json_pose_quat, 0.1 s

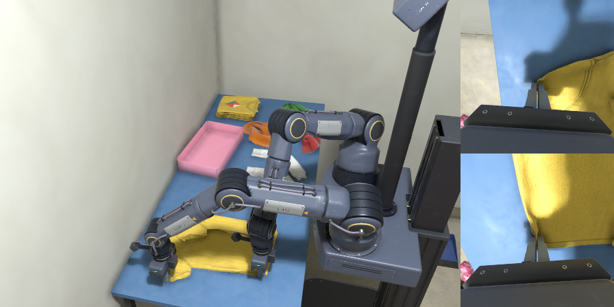R 325 194 14, 0 0 -100, 0 -100 0, 3. L 627 293 14, 1 0 -100, 0 -100 0, 2. Base. Camera 163 1032 1159, 23 -76 -60, -96 -27 -3
{"right": {"position": [0.325, 0.194, 0.014], "rotation": [0.002, -1.000, -0.002, 0.000], "gripper": 0.003}, "left": {"position": [0.627, 0.293, 0.014], "rotation": [0.000, 1.000, 0.000, 0.003], "gripper": 0.002}, "base": [0.000, 0.000, 0.000]}

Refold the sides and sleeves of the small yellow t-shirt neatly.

{"right": {"position": [0.325, 0.193, 0.012], "rotation": [0.001, -1.000, -0.002, 0.001], "gripper": 0.000}, "left": {"position": [0.626, 0.292, 0.011], "rotation": [0.001, 1.000, 0.000, 0.002], "gripper": 0.000}}
